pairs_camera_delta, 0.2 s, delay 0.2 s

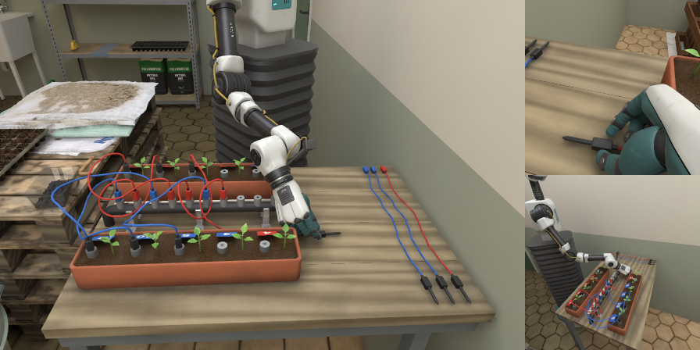R 131 133 851, 55 70 45, -1 54 -84, 8, tips 15 30 124, 15 64 126, 6 43 74, -10 41 66, -21 39 60. Base. Camera 586, 1 -85 -53

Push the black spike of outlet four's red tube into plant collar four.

position x=+5 y=+6 z=+3 rotation rx=-0.2 ry=+0.6 rz=+0.2 thumb thumb_x=+0 thumb_y=+0 thumb_z=+0 index index_x=+0 index_y=-1 index_z=+0 middle middle_x=+0 middle_y=+0 middle_z=+0 ring ring_x=+0 ring_y=+0 ring_z=+0 little little_x=+0 little_y=+0 little_z=+0 | base forward=+0 left=+0 turn_left=+0.0
